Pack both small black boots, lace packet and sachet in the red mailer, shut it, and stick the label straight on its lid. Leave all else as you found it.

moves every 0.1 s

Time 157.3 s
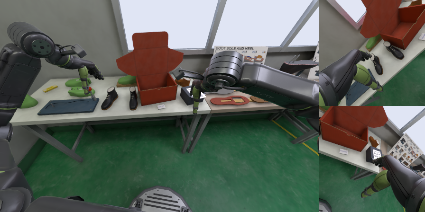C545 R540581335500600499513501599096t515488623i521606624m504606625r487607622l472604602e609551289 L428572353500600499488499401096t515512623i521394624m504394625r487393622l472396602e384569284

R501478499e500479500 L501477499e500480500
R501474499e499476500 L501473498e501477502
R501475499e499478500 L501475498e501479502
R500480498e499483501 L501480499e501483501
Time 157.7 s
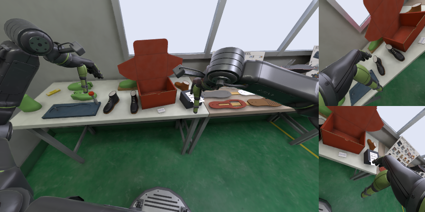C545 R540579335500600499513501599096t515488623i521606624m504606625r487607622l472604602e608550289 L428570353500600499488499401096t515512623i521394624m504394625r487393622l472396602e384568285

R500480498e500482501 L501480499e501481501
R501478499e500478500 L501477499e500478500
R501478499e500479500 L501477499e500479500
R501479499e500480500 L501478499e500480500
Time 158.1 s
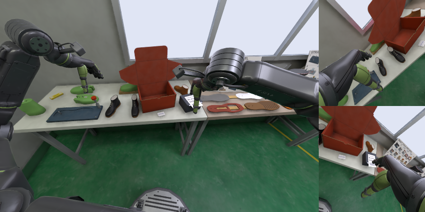C545 R540580335500600499513501599096t515488623i521606624m504606625r487607622l472604602e608550289 L428570353500600499488499401096t515512623i521394624m504394625r487393622l472396602e385569285

R501480499e500480500 L501479498e500480500
R501480499e500481500 L500479498e500481500
R501481498e500482500 L500481499e500482500
R501484498e501484500 L501484499e499483498
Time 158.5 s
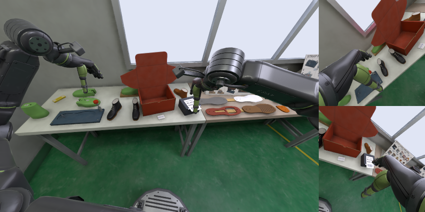C545 R540579335500600499513501599096t515488623i521606624m504606625r487607622l472604602e608549289 L428570353500600499488499401096t515512623i521394624m504394625r487393622l472396602e385567284

R501491499e501489500 L501491499e499488497
R501497499
L501500498
hold
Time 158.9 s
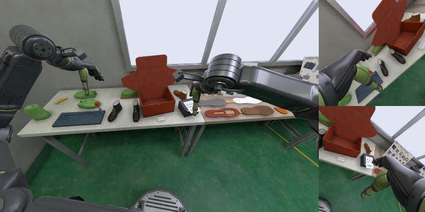C545 R540582335500600499513501599096t515488623i521606624m504606625r487607622l472604602e609551288 L428573352500600499488499401096t515512623i521394624m504394625r487393622l472396602e384569283

hold
hold
hold
Ri501500500r500489501l500498501
Ri502500500m501500500r500458494l502476507
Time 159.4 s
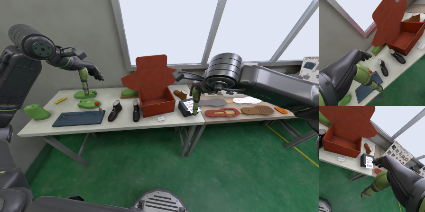C545 R540582335500600499513501599096t515488623i521606624m504606625r487604622l472604603e609551289 L428573353500600499488499401096t515512623i521394624m504394625r487393622l472396602e384569283

Ri502500500m502500500r502437467l506446496
Rm502500500r503450448l507440468
Rl505463455
Rr501497480l501490465
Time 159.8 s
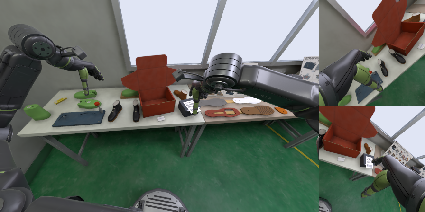C545 R540582335500600499513501599096t515488623i523606624m506606625r490539572l479538570e609551289 L428573353500600499488499401096t515512623i521394624m504394625r487393622l472396602e384569283

Rl500500486
Rr500501495l500501494
hold
Rr500500498 Li501500500r500511501l500502501
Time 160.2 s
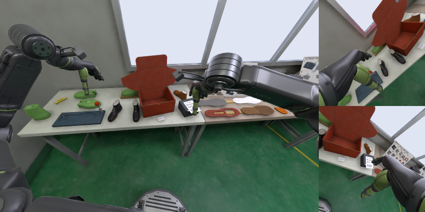C545 R540582335500600499513501599096t515488623i523606624m506606625r490540567l478539560e609551289 L428573353500600499488499401096t515512623i521394624m504394625r488394622l472396602e384569283

Rr500500499 Li502500500m501500500r500542494l502524507
Li502500500m502500500r502563467l506554496
Lr503550448l507560468
Ll505537455
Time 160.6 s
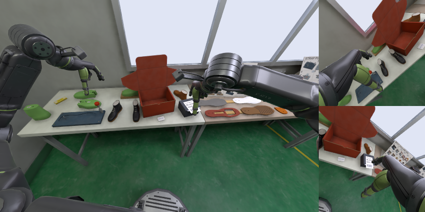C545 R540582335500600499513501599096t515488623i523606624m506606625r490540566l479539560e609551289 L428573353500600499488499401096t515512623i523394624m506394625r489458590l477451597e384569283

Ll501510465
Ll500500486
Lt500499500i501501500m500501500r500499495l500499494
L497502500500498500500t500488501i500515501m500512500
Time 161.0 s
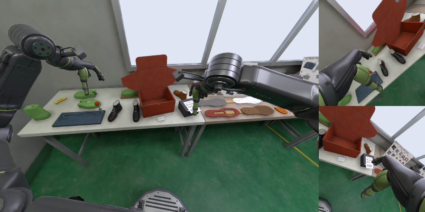C545 R540582335500600499513501599096t515488623i523606624m506606625r490540566l479539560e609551289 L428573353500600499488499401096t515511623i524396625m506395625r490460568l479461561e384569283

L490509502500495500500i500515501
L480518504500491500500t500486501i500513500m500512500
L471526506500486500500t500488500i500511500m500512500
L466530507501484500500t500487500i500511500m500512500
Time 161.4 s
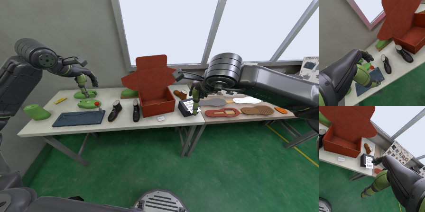C545 R540582335500600499513501599096t515488623i523606624m506606625r490540566l479539560e608551289 L418582355500600499504499400065t515493624i523415625m506412625r490460566l479461560e381569277

L464532508501483500500t500495500i500505500m500511500
L464532508500483500500t500496500i500503500m500505500
L464533508500483500500t500497500i500502500m500501500
L465533509500483501500t501483498i500509499m500506498r500500498l500500498
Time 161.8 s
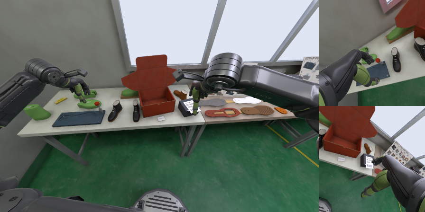C545 R540582335500600499513500599096t515488623i523606624m506606625r490540566l479539560e609551289 L401597359500600499529499404052t515487624i523421625m506419625r490460566l479461560e377570269

L464533509500483501500t500495500i500503500m500504500r500500499l500500499
L465532508501484500500t500502500i500498500m501500500r500500501l500500501
L464532508501483500500r500500501
L464532508500483501500m500498500
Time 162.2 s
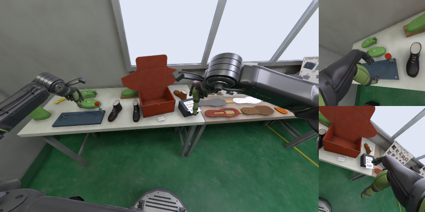C545 R540582335500600499513500599096t515488623i523606624m506606625r490540566l479539560e609551289 L385612363500600499552499415049t515485624i523421625m507421625r490460566l478461560e377572268

L465533508500483501500
L465533508501483500500e506512509
L465532508501483500500
L465531508500484501500
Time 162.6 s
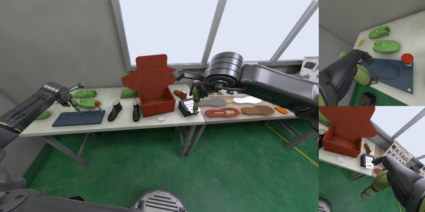C545 R540582335500600499513501599096t515488623i523606624m506606625r490540566l479539560e609550288 L371625366501600500570499429050t515485624i523421625m506421625r490460566l478461560e380577271

L466531508500484501500
L472527507500486501500
L480520505500490500500
L488510502501494500500
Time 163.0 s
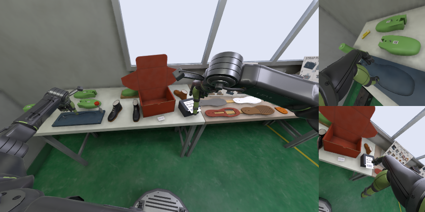C545 R540581335500600499513500599096t515488623i523606624m506606625r490540566l479539560e609550288 L358637369500600499583499444050t515485624i523421625m506421625r490460566l478461560e386583278

L496502500501497501500
hold
hold
hold
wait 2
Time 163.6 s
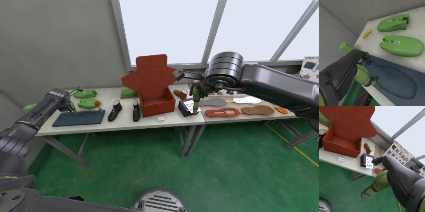C545 R540581335500600499513501599096t515488623i523606624m506606625r490540566l479539560e609550288 L357638369500600500584500446050t515485624i523421625m506421625r490460566l478461560e386584279

L501497499
hold
L501497498
hold
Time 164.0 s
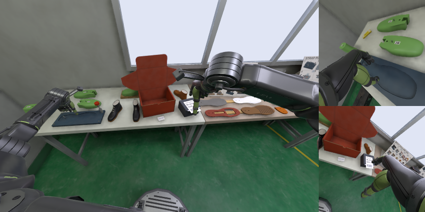C545 R540581335500600499513501599096t515488623i523606624m506606625r490540566l479539560e609550288 L357637369500600500584500446050t515485624i523421625m506421625r490460566l478461560e386584279

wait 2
R500500498500500501500
R498501497499500503500
R495502495497501506500e501499499
R491504493495501509500e502497498
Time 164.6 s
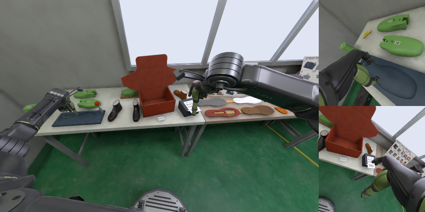C545 R539582334496600497514503599096t515488623i523606624m506606625r490540566l479539560e609551288 L357637369500600500584500446050t515485624i523421625m506421625r490460566l478461560e386584279

R488504491494501512500e503498497
R485505489492503515500e503499497
R482504487490504517500e503498497
R479502485488505520500e505500496
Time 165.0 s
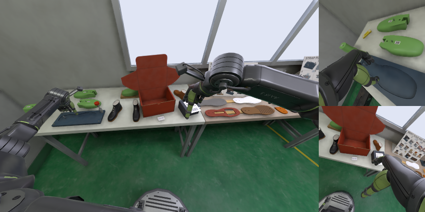C545 R532584330478597488515516598096t515488623i523606624m506606625r490540566l479539560e611549287 L357637369500600500584500446050t515485624i523421625m506421625r490460566l478461560e386584279

R476500482486507523500e506500495 L501498499
R474497481483509526500e507500494
R473491481480512528500e508499493
R474484483477515530500e507499493
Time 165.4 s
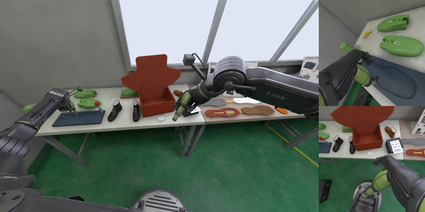C545 R518582321439573471516548586096t515488623i523606624m506606625r490540566l479539560e614549284 L357637369500600500584500446050t515485624i523421625m506421625r490460566l478461560e386584279

R475478485474517532500e507498492
R477471490471520534500e508498491
R481465496467522535500e508500491
R487460504464524535500e508500491
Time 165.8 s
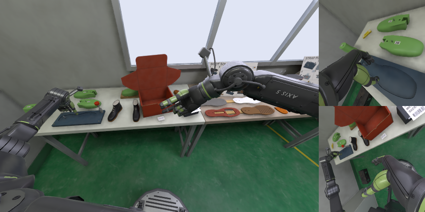C545 R506569317406521473504584553096t515488623i523606624m506606625r490540566l479539560e617548280 L357637369500600500584500446050t515485624i523421625m506421625r490460566l478461560e386584279

R494458514462526536500e509501490
R503457523460528537500e509499489
R513460532457529537500e510499488
R524465541455530538500e507500490
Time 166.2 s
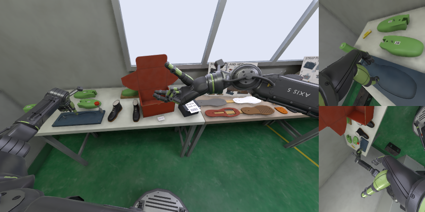C545 R506549329409465520464593502096t515488623i523606624m506606625r490540566l479539560e621548275 L357637369500600500584500446050t515485624i523421625m506421625r490460566l478461560e386584279

R535473547454531539500e508501489
R546482549454532540500 L501498499
R556493548454533541500
R564504545455534543500
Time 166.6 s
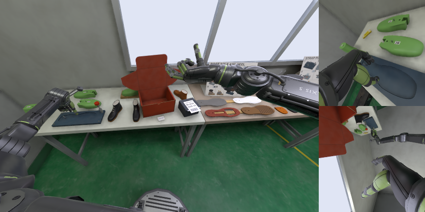C545 R527541354460462584414547480096t515488623i523606624m506606625r490540566l479539560e625547270 L357637369500600500584500446050t515485624i523421625m506421625r490460566l478461560e386584279

R570514538457534543500
R573522529459535544500
R574527518462536545500e507498486
R570531507466536543500e507497486
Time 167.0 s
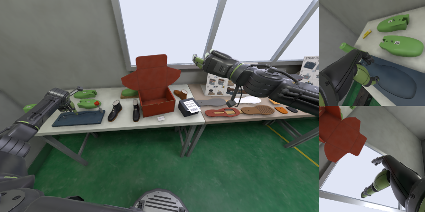C545 R556550367514509599402488515096t515488623i523606624m506606625r490540566l479539560e629547263 L357637369500600500584500446050t515485624i523421625m506421625r490460566l478461560e386584279

R565532497470536542500e505497488
R560532487473537540500e506496486
R553530480477536537500e505497487
R546528475480535534500e505498487
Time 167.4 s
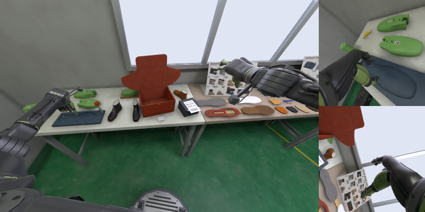C545 R584567364537565566446457572096t515488623i523606624m506606625r490540566l479539560e631546257 L357637369500600500584500446050t515485624i523421625m506421625r490460566l478461560e386584279

R540526471483535531500e503498490
R533523469485533527500e503498490
R526520469486530523500e503498491
R521517470487528520500e503499492
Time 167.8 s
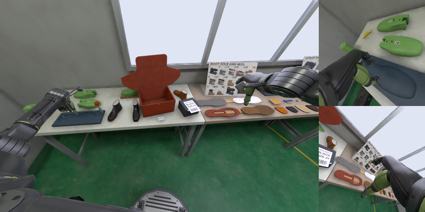C545 R600579351525592529508468594096t515488623i523606624m506606625r490540566l479539560e633545251 L357637369500600500584500446050t515485624i523421625m506421625r490460566l478461560e386584279

R517514471489526516500e502499494
R514511473491522513500e501500495
R510509477492518511500e501499495
R508507481493515508500e501497496
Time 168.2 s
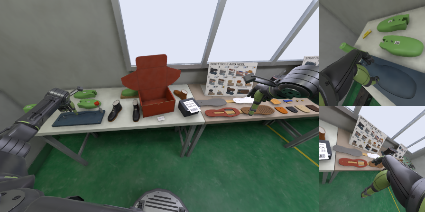C545 R606586338508599508547489588096t515488623i523606624m506606625r490540566l479539560e634545248 L357637369500600500584500446050t515485624i523421625m506421625r490460566l478461560e386584279

R506504485495512506500e500499499
R504503489497508504500
R502501494498504502500
R501499497
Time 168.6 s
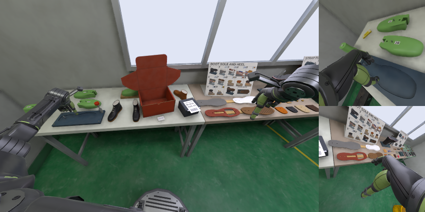C545 R608588332500600500561500579096t515488623i523606624m506606625r490540566l479539560e635545247 L357637369500600500584500446050t515485624i523421625m506421625r490460566l478461560e386584279

hold
hold
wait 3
R501499498
hold
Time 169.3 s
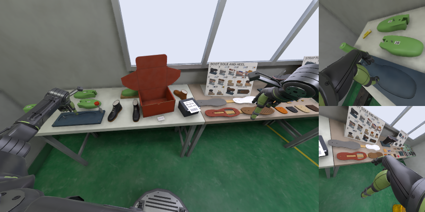C545 R608588332500600500561500579096t515488623i523606624m506606625r490540566l479539560e635545247 L357637369500600500584500446050t515485624i523421625m506421625r490460566l478461560e386584279

hold
R499500499500501500500t500501500i500499500m500499500
R494508498500503500500t500512501i500485501m500488500
R487519497500506500500
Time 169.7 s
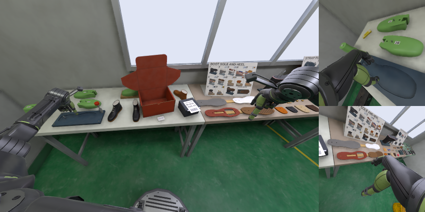C545 R607590332500600500563500578095t515491624i523600625m506603625r490540566l479539560e634545248 L357637369500600500584500446050t515485624i523421625m506421625r490460566l478461560e386584280

R478531496501509500500t500514501i501487500m500488500
R472540496501512500500t500511500i501496500m500488500
R469544496500514500500t500505500i500495500m500495500e487505536
R468545495500514500500t500504500m500495500e484507539
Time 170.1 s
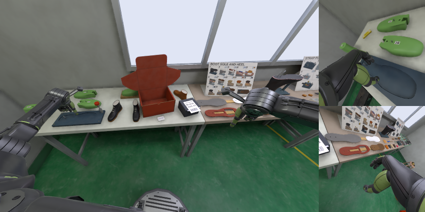C545 R594609330501600500576499564066t515506624i524587625m506588625r490540566l479539560e631548259 L357638370500600500584500446050t515485624i523421625m506421625r490460566l478461560e386584280

R469545495500514500500t500504500m500498500e481511540
R469545495500514501500t501515499i500494500m500493499r500501498l500500498e476517541
R469544495501514501500t500504500i500497500m500498500r500501500l501500500e474520539
R471542495501514500500t500497500i500501500r500500501
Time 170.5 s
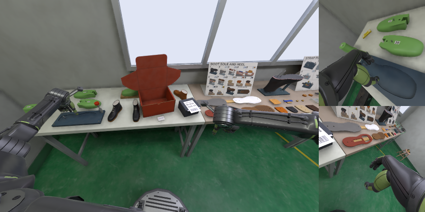C545 R580628328501600500588499547053t515515624i524582625m506583625r490541565l479539559e621554276 L357638369500600500584500446050t515485624i523421625m506421625r490460566l478461560e386584279

R477533496500511500500m500502500l500500501
R483524497500508500500
R492512498
hold
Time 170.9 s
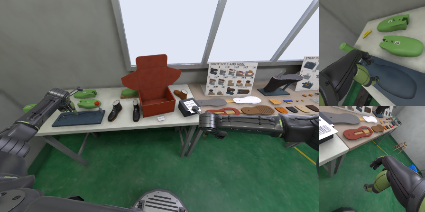C545 R574637327501600500592499538060t515509624i524585625m506585625r490540566l479539560e613562284 L357637369500600500584500446050t515485624i523421625m506421625r490460566l478461560e386584279

hold
hold
hold
R500499499 B501502500
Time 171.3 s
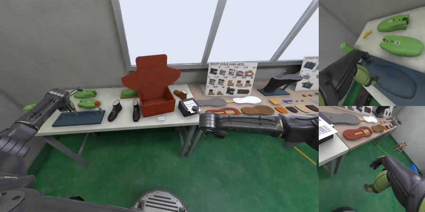C545 R574637327501600500592499538061t515509624i524585625m506585625r490540566l478539560e613562285 L357637369500600500584500446050t515485624i523421625m506421625r490460566l478461560e386584279

B504508499
B508517498
B512527498
R497499501500500500500 B516535497
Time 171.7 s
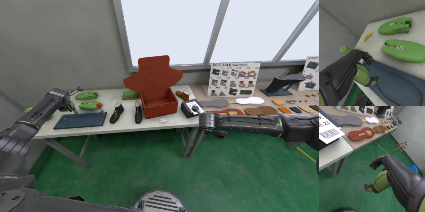C544 R574637328501600500592499538061t515509624i524585625m506585625r490540566l478539560e611562286 L356637370499600500584501446050t515485624i523421625m506421625r490460566l478461560e385584280

B519542496
B522548496
B523552496
B525555495
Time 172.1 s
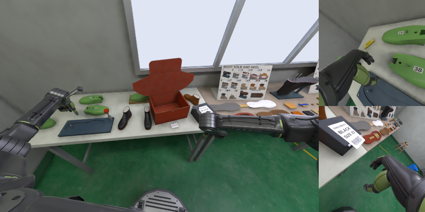C545 R574637327501600500592499538061t515509624i524585625m506585625r490540566l478539560e616562283 L357637369500600500584500446050t515485624i523421625m506421625r490460566l478461560e389584278

B526558495
B527558495
B526557495
B525554495
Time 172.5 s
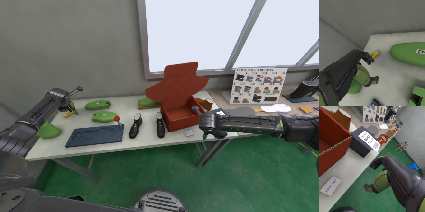C545 R574637327501600500592499538061t515509624i524585625m506585625r490540566l478539560e617562283 L357638369500600500584500446050t515485624i523421625m506421625r490460566l478461560e389584277

B523551495
B521545496
B518539497
B514532497
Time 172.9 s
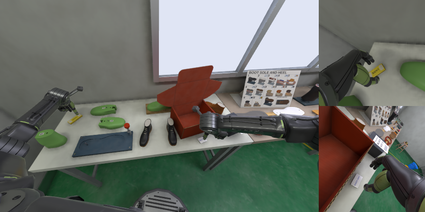C545 R575637327501600500592499538061t515509624i524585625m506585625r490540566l478539560e616562283 L358638369500600500584500446050t515485624i523421625m506421625r490460566l478461560e389584277

B510524497
B507515498
hold
hold
